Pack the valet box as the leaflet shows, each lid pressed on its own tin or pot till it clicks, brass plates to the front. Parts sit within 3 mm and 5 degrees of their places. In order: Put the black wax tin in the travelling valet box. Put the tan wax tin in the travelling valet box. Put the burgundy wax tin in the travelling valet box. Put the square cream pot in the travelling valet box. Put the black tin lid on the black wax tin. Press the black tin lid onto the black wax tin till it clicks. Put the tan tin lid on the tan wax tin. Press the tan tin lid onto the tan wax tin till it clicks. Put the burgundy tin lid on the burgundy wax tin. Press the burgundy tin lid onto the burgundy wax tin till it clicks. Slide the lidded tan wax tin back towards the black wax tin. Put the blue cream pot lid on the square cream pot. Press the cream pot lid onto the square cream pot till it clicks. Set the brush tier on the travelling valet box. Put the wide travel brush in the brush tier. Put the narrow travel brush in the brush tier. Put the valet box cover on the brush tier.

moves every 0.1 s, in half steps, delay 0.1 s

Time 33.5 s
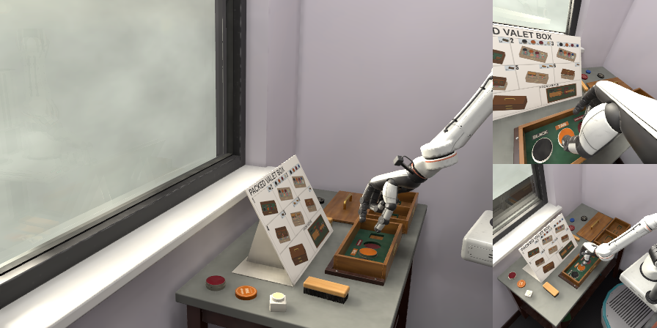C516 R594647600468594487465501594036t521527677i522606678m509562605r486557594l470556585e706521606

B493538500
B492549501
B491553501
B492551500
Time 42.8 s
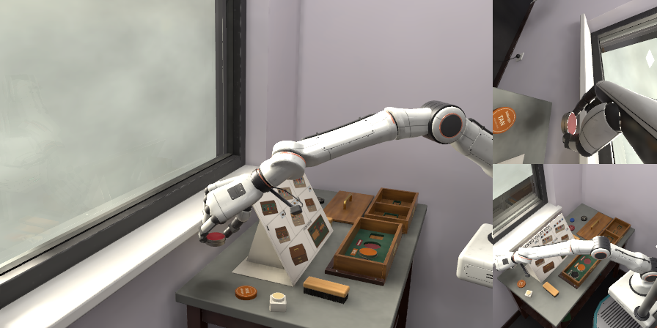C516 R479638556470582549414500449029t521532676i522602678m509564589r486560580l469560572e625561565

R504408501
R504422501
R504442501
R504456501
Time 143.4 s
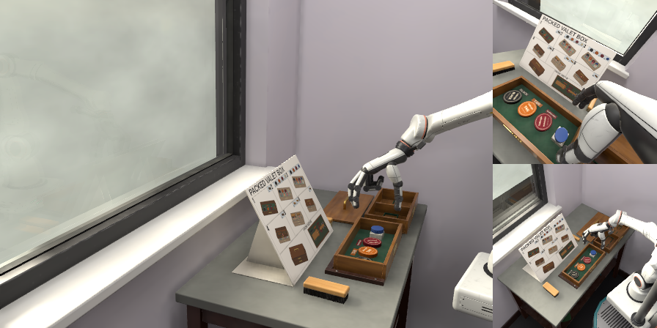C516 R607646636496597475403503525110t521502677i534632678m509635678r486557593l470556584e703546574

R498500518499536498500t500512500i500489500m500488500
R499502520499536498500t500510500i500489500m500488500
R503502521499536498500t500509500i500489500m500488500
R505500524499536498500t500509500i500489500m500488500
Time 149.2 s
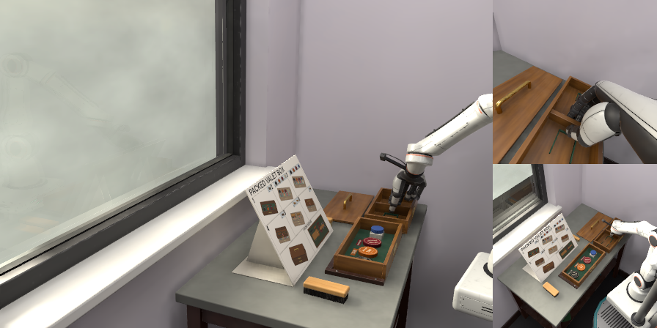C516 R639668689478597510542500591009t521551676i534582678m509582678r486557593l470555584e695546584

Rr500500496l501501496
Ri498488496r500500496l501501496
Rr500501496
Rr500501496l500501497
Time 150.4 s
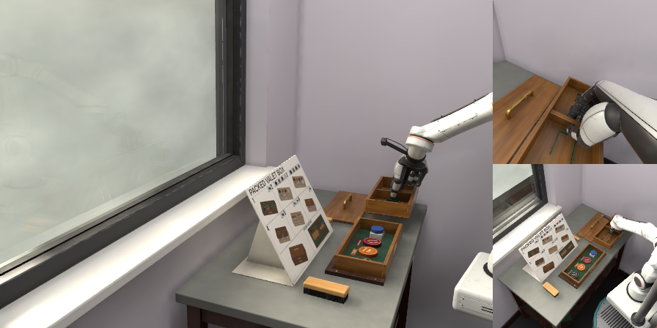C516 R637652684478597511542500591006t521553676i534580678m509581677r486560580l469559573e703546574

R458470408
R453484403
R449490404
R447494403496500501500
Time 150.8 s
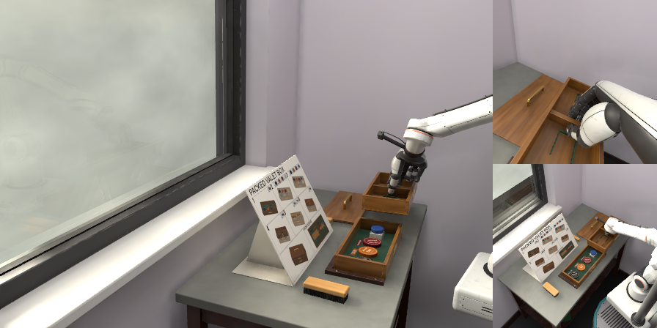C516 R628644665478597511542499591006t521553676i534580678m509581677r486561580l469559572e712547569

R447496403
R446496405495500503500
R446498405496502501500
R447496403
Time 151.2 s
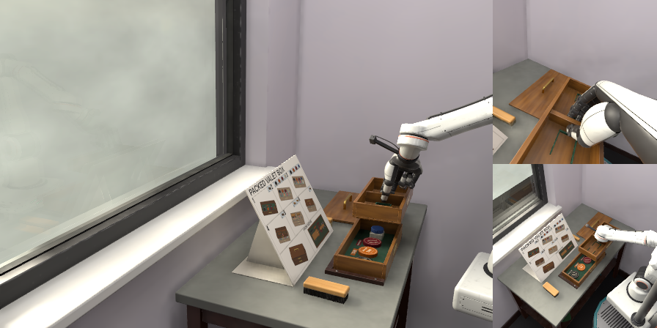C516 R617643645478597512543499590006t521553676i534580678m509581677r486561580l469559572e714547574

R449496404
R453492403
R455492405494496501500
R461498413
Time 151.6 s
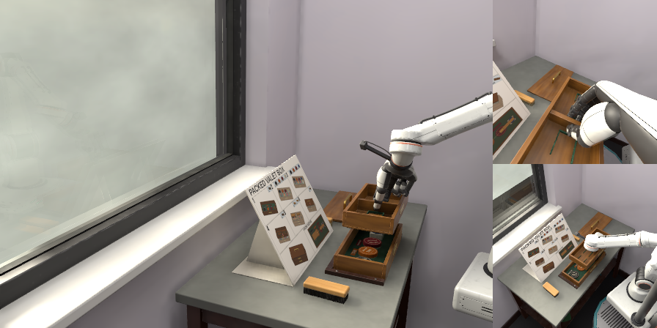C516 R605642624478597513544498590006t521553676i534580678m509581677r486561580l469559572e706546579

R469508429496496501500
R480520452
R490526473
R496516491
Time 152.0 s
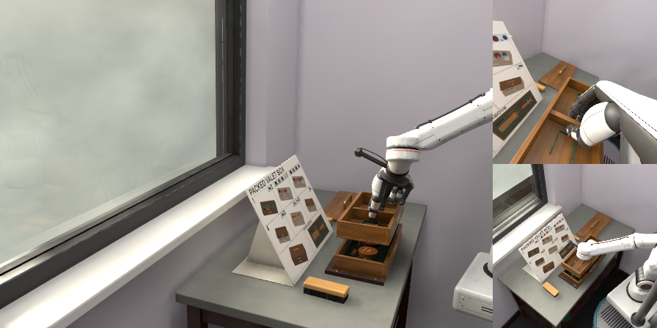C516 R598644609478597511543499590006t521553676i534580678m509581677r486561580l469559572e699545579

R500502498498498501500
hold
hold
R504502501504500501500
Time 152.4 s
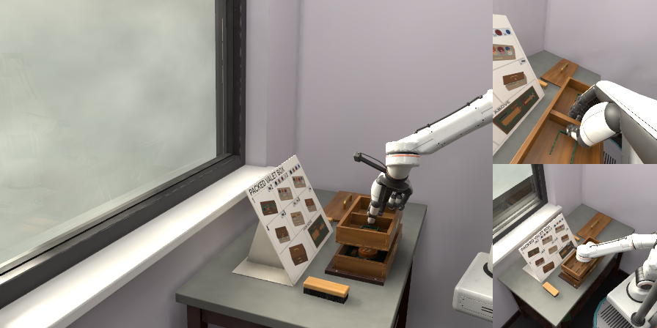C516 R598647607478597510542500591006t521553676i534580678m509581677r486561580l469559572e698545579

R504508501506502499500
R502514500504502499500
R502516500
R502518500
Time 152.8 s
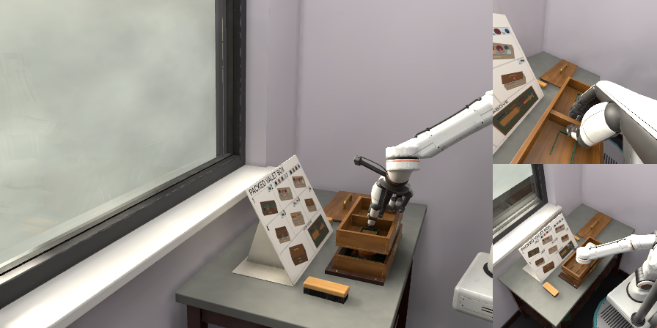C516 R598649607478597513543497590006t521553676i534580678m509581677r486561580l469559572e696545579

R502518500
hold
R502500500500500500500
hold
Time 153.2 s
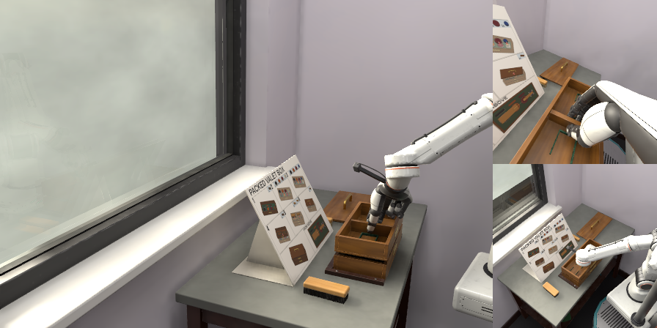C516 R598653607478597513543497590006t521553676i534580678m509581677r486561580l469559572e694545579

hold
R503496503502502500500
hold
R502500500
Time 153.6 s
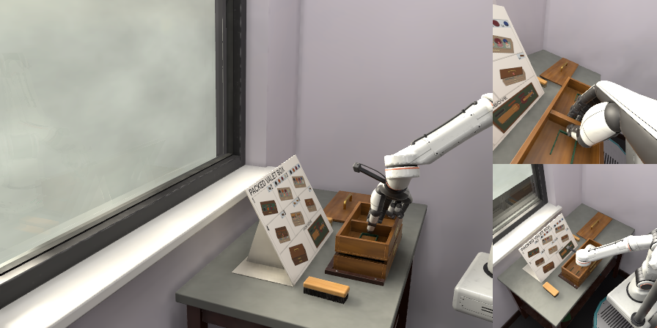C516 R598653608478597514543496590006t521553676i534580678m509581677r486561580l469559572e693545579

R502506500
R502510500
R502508500
R502502500
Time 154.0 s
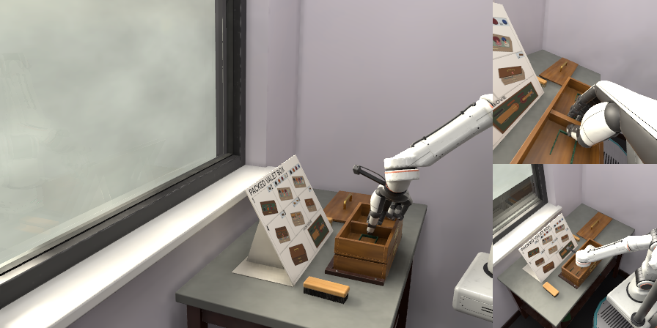C516 R598655608478596515543496590006t521553676i534580678m509581677r486561580l469559572e692546579

R502498500500500500500t504522493
hold
hold
R502496500
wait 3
R501500502t502513496i498492497m499493497
Rt500502499i500499499m500499499
Rt500499500i500501500m500501500
Rt500499500i500502500m500502500
Rt500499500i500502500m500502500
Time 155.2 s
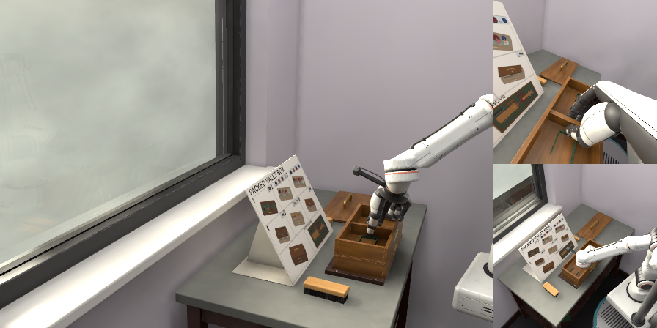C516 R598655608478596515543496590010t521551676i534582678m509582678r486561580l469559572e692546578

Rt500498500i500503500m500503500
Rt500493500i500507500m500507500r500498503l501498503
Rt500491500r500496505l501496504
Rt500490500r500497509l500497507
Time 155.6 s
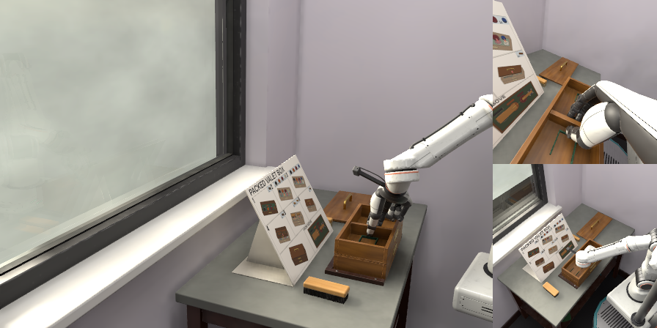C516 R598656608478596515543496590018t521548676i534587678m509588678r486560582l469558574e692546578

Rt500495500i500502500r500500506
R502490500t500500501r500500504l501500504
R502472500t500502500r500500503l501500502
R500452498500496500500t500497500i500506500m500506500r500500503l501500502
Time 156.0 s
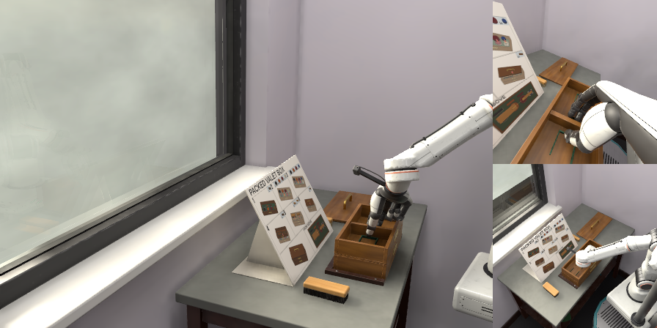C516 R598654608478596515543496590028t521541677i534590678m509590678r486558589l469556581e692546579

R497440495500488502500t500490500i500511500m500512500r500500503l500500503
R493440488497480505500t500485500i500515500m500516500r500500503
R488454483496472507500t500487500i500512500m500512500r500499502l500500502
R486468480496466507500
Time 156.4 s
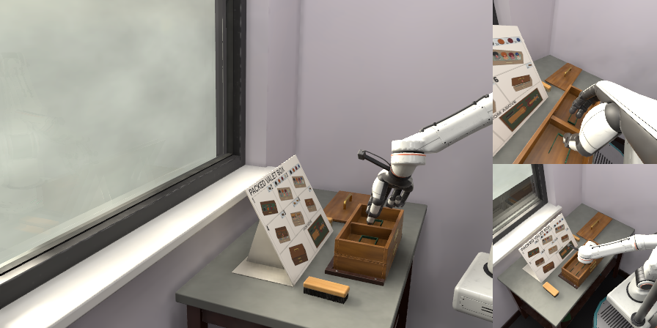C516 R596642605474596511533498594053t521530677i534604678m509604678r486558593l469556584e701545580

R486478480494464507500t500497500l501500501
R486482482494464509500
R484484482492464508500
R484486482492462506500
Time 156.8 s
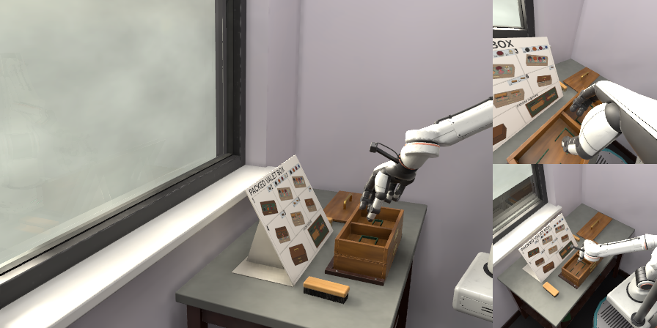C516 R592638600468595499507503600062t521525677i534608678m509608678r486557594l470555585e712546581

R482486481494462507500
R482488481495464505500
R482490481495464503500
R480492481495464503500
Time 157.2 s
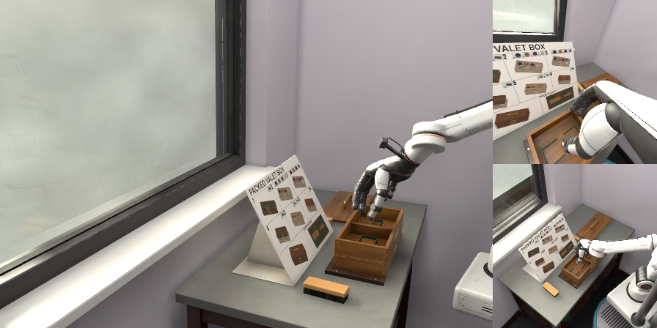C516 R588636595468594486479508597062t521525677i534608678m509608678r486557594l470555585e720548581

R478492478496464501500
R478492480498464501500
R478494480500464500500
R476496478500464500500
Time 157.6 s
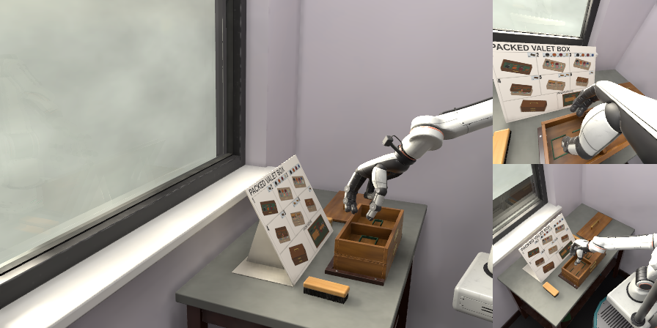C516 R583634590473593475453510588062t521525677i534608678m509608678r486557594l470555585e721548580

R474496478502464499500
R474496478502462499500
R474496478504464499500
R474500478504464499500
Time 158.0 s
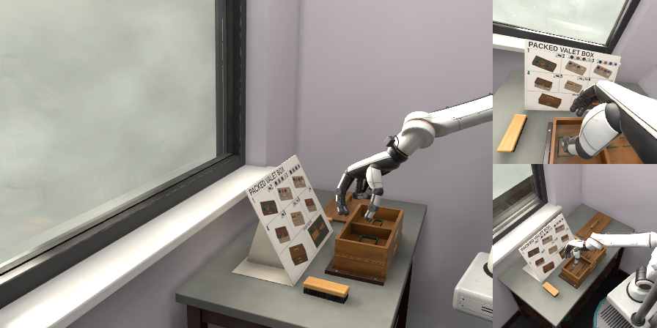C516 R578634584483594471430510571062t521525677i534608678m509608678r486557594l470555585e717547579

R477500476506464499500
R475502476508464502500
R475502476508464502500
R475502474508464502500
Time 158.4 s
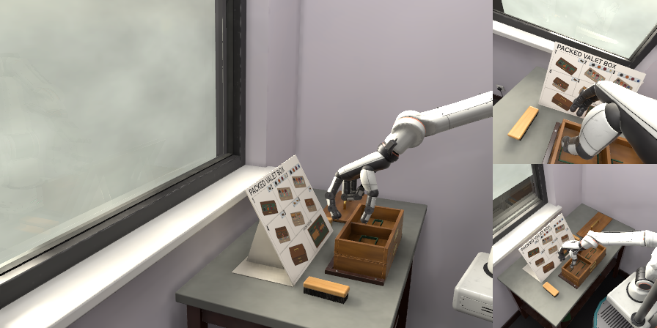C516 R573634579492596473414507550062t521525677i534608678m509608678r486557594l470555585e711546579

R477502474508466502500
R477504474508466502500
R479506475510464502500
R479506475509464504500
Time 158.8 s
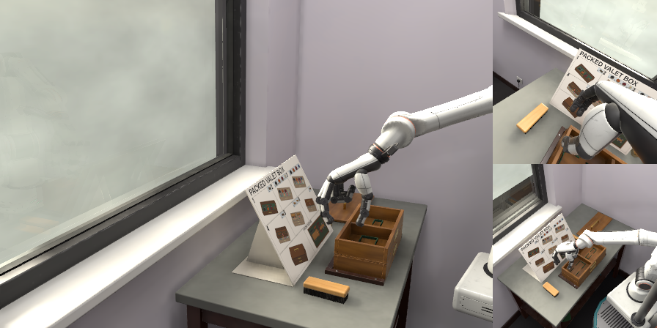C516 R568635574498598479403504526062t521525677i534608678m509608678r486557594l470555585e704546579

R480506473507466504500
R482508473507466504500
R484510474507464504500
R484512474507464506500
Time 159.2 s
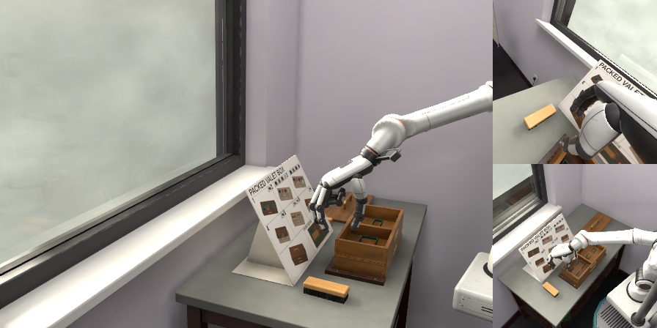C516 R564637568501599486400501499062t521525677i534608678m509608678r486557594l470555585e697545579

R484512474507464506500
R486512474507466506500
R488514473507466506500
R490516473507464506500
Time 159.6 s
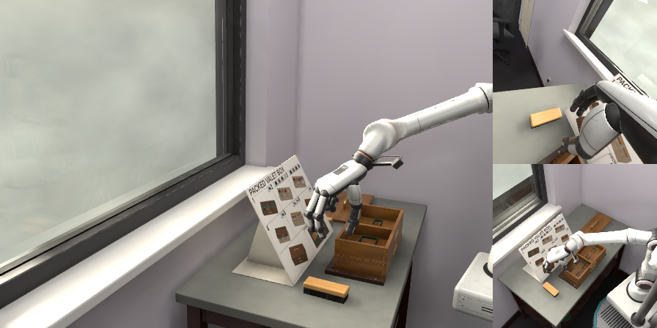C516 R560639563500600493404498472062t521525677i534608678m509608678r486557594l470555585e691546580

R490516473507464506500
R490518471506466508500
R492520471506466508500
R494520474506466508500
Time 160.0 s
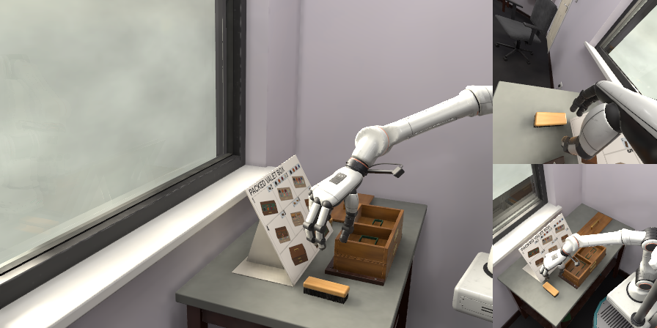C516 R557644557496600499415496448062t521525677i534608678m509608678r486557594l470555585e684546579

R494522474506464508500
R496526472506464508500
R496526472506466508500
R494528474504468509500
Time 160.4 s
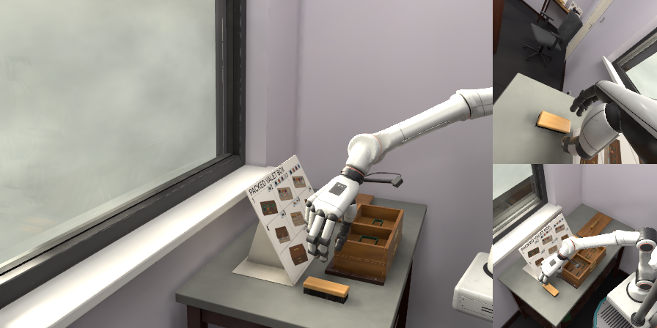C516 R555649551490599503433496426062t521525677i534608678m509608678r486557594l470555585e678548579

R493530476504468509500
R496534481503472507500
R499536487501480504500
R499530494501490504500
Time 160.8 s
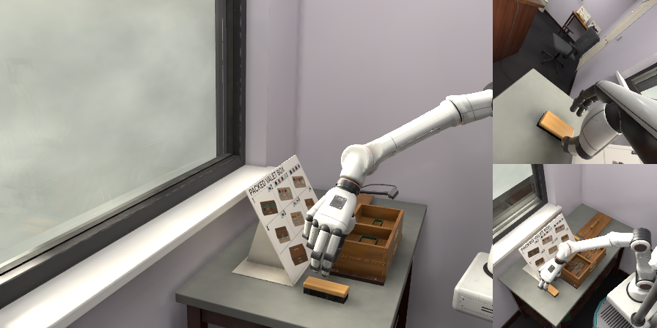C516 R553656546483599504451495413062t521525677i534608678m509608678r486557594l470555585e671550578

R502514499500496502500
hold
R502498500
hold
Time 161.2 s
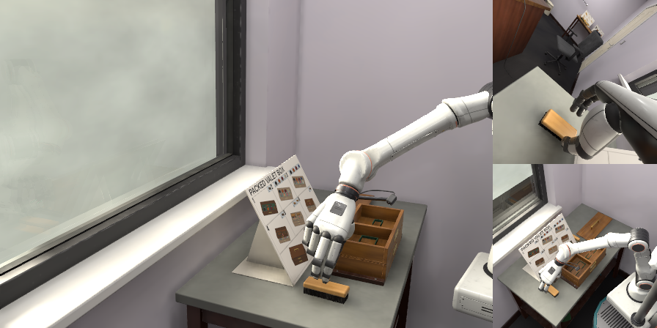C516 R553659545482598504454495411062t521525677i534608678m509608678r486557594l470555585e669550578

R502506500
R504524501
R504540499
R504540499
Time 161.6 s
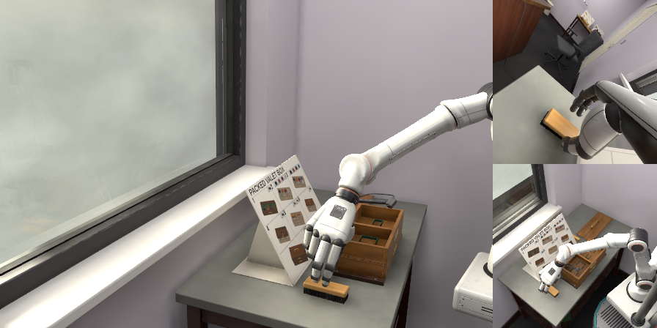C516 R553663545482598504454495411062t521525677i534608678m509608678r486557594l470555585e668551578

R502530500
R502528500
R502522500
R502510500
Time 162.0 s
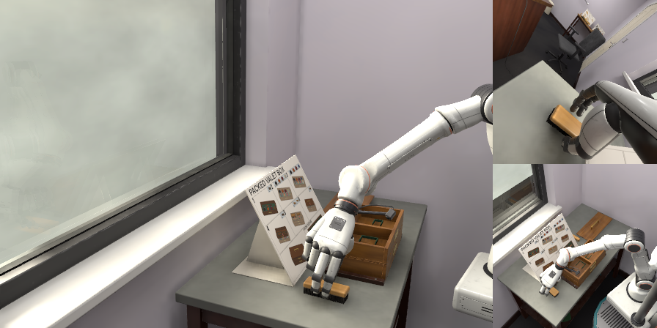C516 R554670545483598503454495411062t521525677i534608678m509608678r486557594l470555585e664552578

hold
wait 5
Rt500505500i500496500m500496500
Rt500506500m500495500
Ri500496500
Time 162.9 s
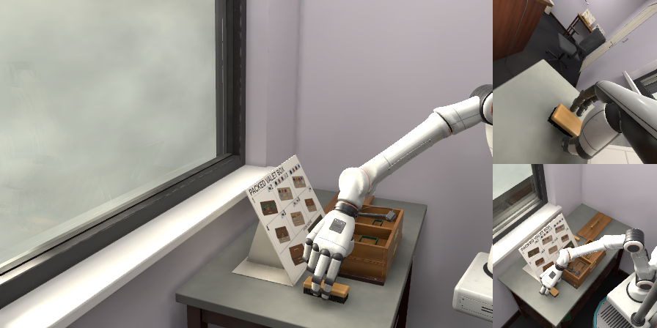C516 R554671545482598503454495411060t521526677i534607678m509607678r486557594l470555585e663552578

Rt500504500i500496500m500495500
R504498501t500504500i500496500m500495500
Rt500504500i500496500m500495500
Rt500504500i500496500m500495500
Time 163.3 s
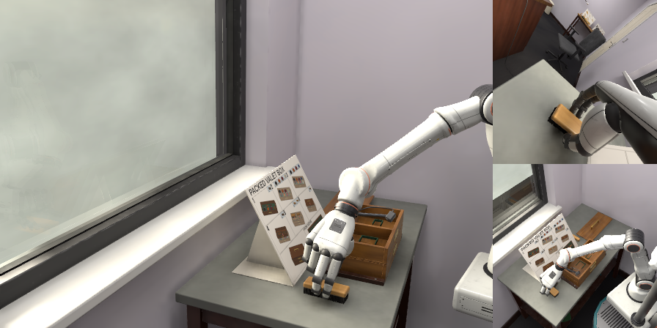C516 R554671545482598503454495411047t521532677i534601678m509600678r486557594l470555585e663552578

Rt500504500i500496500m500496500
Rt500499500i500496500m500501500
Ri500496500m500501500
Rt500507499i500498500m500496499r500500499l500500499
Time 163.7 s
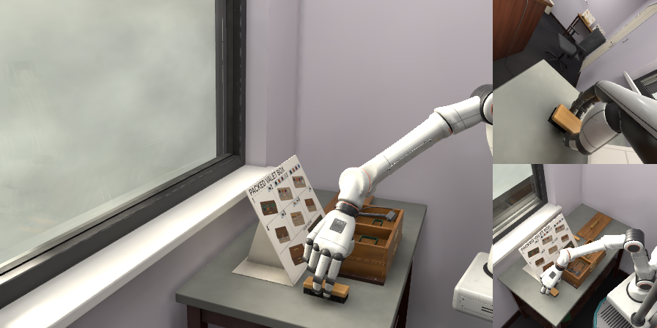C516 R554671545482598503454495411042t521533677i534597678m509598678r486557594l470555585e664552578

Rt501517497i499496499m500492498r500500496l500500496
Rt502523495i499493498m500490497l501500496
Ri499492498r500500496l501501496
Rt502521495i499490498m499489497r500500496l501501496
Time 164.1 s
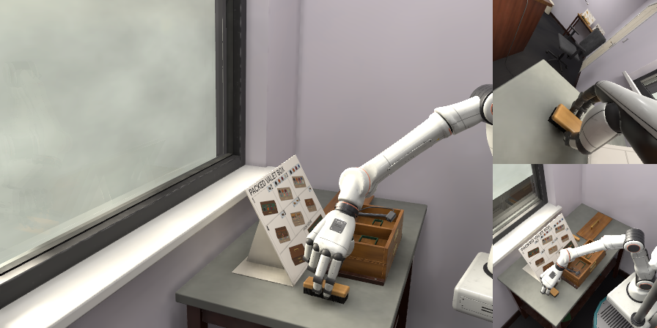C516 R554671545482598503454495411039t521536677i533596678m509596678r486557590l470556581e664552578

Rr500500496
Rr500501496l500501497
Rr500501496l500501497
hold
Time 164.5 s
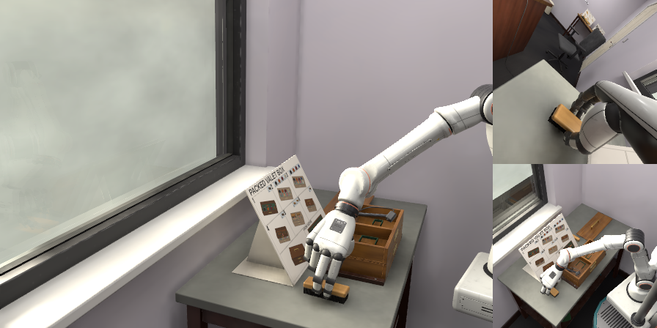C516 R554671545482598503454495411038t521536677i533596678m508596678r486557585l470557577e664552578

R501490502498502500500r499501496l500501497
R503474503498504500500
R506452508500508500500
R515430514500516500500t501521495r500502499l500501499
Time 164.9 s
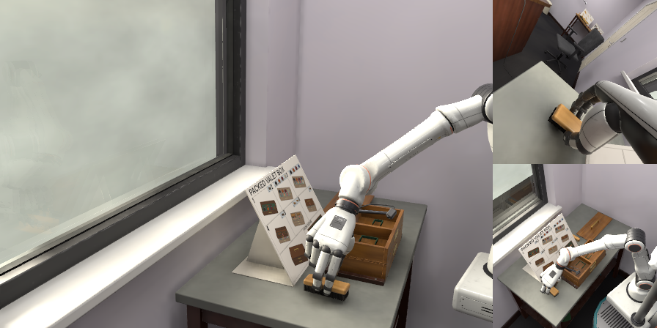C516 R554667545483598503452494412038t522536677i533596678m508596678r486558581l469558573e665552578

R524418522500526500500
R529420527500532500500
R529428527500532500500r499502499
R528438529502532500500
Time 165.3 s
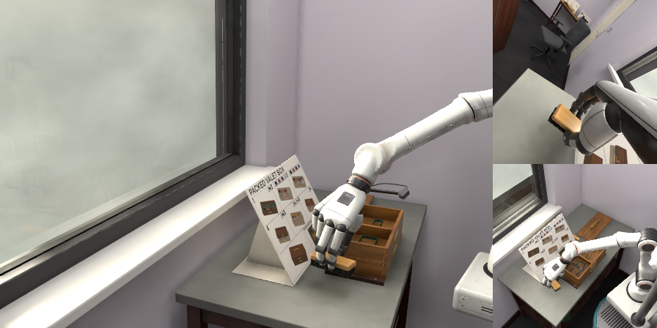C516 R559651550483598506436494424038t522536677i533596678m508596678r486560580l469559573e679547579

R526446529502532500500
R526454529500532498500
R526458531500530498500
R523464534502530500500
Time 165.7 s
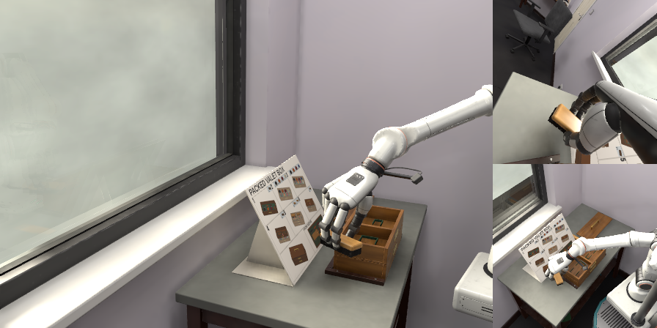C516 R564640557485598509419494441038t521536677i533596678m508596678r485561580l469559572e694545579

R522470538502532500500
R523480542502532499500
R523488549502532499500
R522500555502534499500
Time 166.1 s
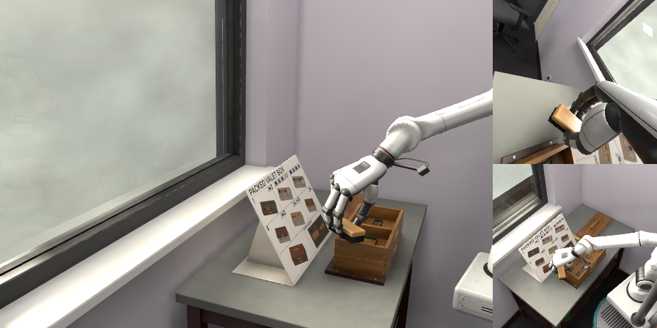C516 R569635565488598513408493462038t521536677i533596678m508596678r485561580l469559572e705546580

R521506558502534499500
R522510555502532499500
R525510549502534499500
R527510541502532499500
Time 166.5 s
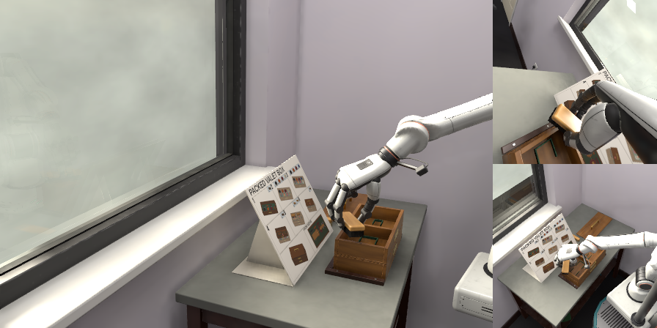C516 R574636577492599515401494486038t521536677i533596678m508596678r485561580l469559572e711546580

R529506536502532499500
R531504532502534499500
R533502526502536499500
R536506523502538499500
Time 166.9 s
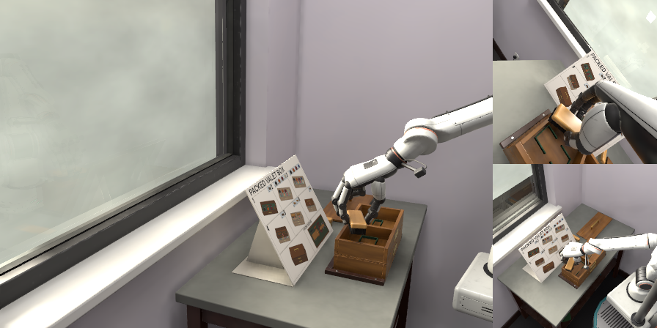C516 R580637584496599517401494511038t521536677i533596678m508596678r485561580l469559572e716547580

R537512519502538499500
R533530516500532498500
R526542512500526498500
R517546508502516499500
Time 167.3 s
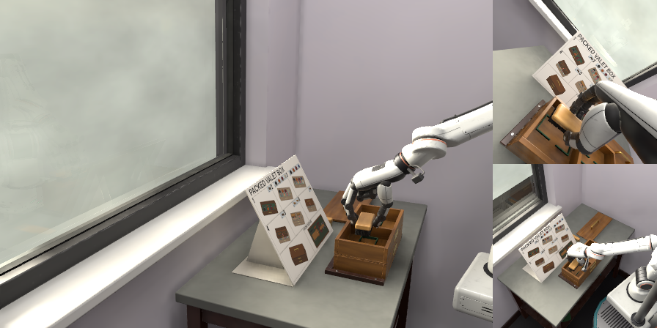C516 R588642588500599517407494536038t521536677i533596678m508596678r485561580l469559572e718548582

R507538504502506499500
R504522501
hold
hold
